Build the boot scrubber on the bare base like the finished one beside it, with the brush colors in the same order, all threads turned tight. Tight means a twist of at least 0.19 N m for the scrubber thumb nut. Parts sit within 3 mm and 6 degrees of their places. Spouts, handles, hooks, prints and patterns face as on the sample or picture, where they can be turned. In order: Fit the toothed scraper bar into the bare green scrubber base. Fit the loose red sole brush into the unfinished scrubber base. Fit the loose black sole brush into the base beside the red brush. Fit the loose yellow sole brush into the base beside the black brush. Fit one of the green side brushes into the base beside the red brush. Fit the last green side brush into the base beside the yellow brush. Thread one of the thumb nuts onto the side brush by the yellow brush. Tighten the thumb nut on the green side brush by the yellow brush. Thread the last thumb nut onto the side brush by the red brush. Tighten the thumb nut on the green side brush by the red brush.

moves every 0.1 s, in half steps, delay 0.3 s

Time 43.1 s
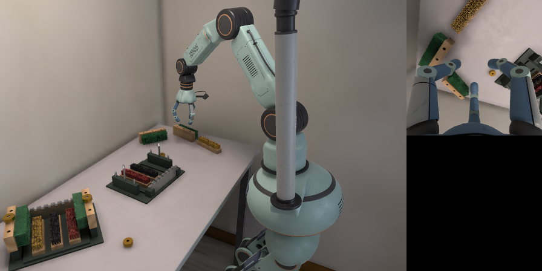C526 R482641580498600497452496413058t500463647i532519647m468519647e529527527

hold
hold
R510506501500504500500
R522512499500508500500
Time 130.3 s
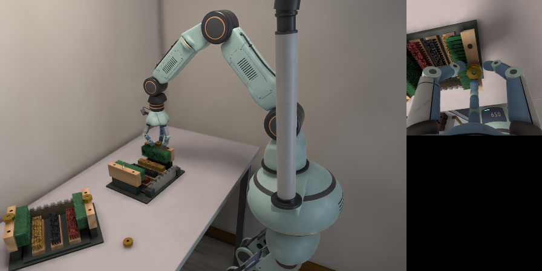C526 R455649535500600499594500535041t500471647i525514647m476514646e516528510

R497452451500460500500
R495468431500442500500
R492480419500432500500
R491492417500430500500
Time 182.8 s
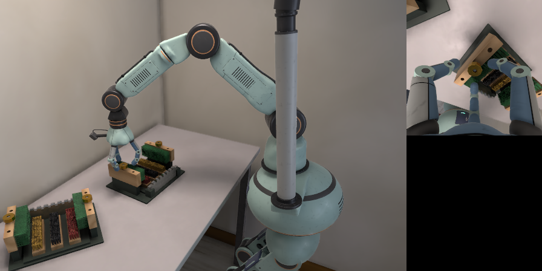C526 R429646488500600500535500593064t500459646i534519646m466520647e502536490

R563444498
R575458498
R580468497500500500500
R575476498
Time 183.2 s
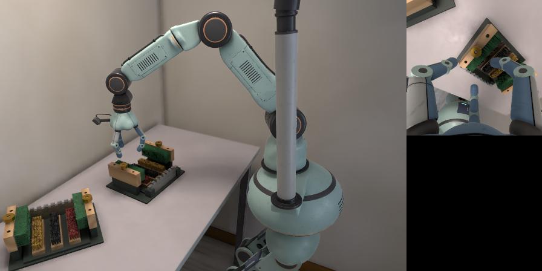C526 R436631488500600500535500594069t500457646i537521646m463521646e512526490

R556482497
R534490499
R516496500
hold
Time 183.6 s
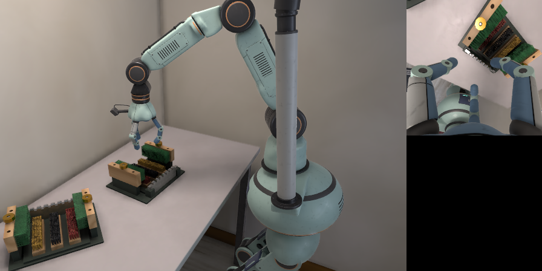C526 R452623487499600500535500594070t500457646i537521646m463521646e528516490

hold
hold
hold
hold
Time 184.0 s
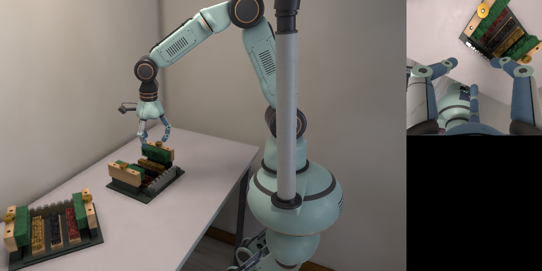C526 R457622487500600500535500594070t500457646i537521646m463521646e532514490

hold
hold
hold
hold
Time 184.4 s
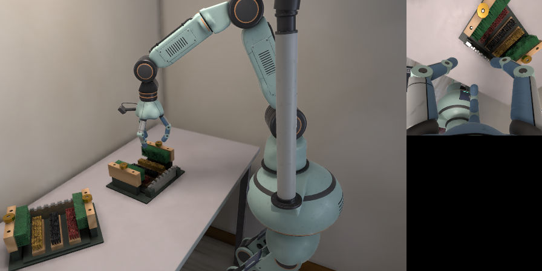C526 R457622487500600500535500594070t500457646i537521646m463521646e532514490

hold
hold
hold
hold
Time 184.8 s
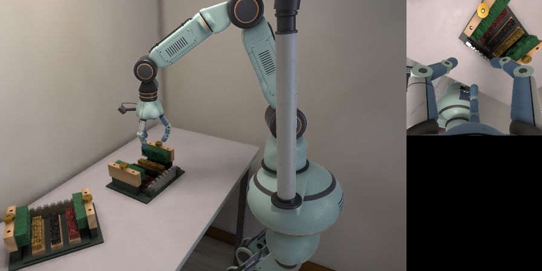C526 R457622487500600500535500594070t500457646i537521646m463521646e532514490

done
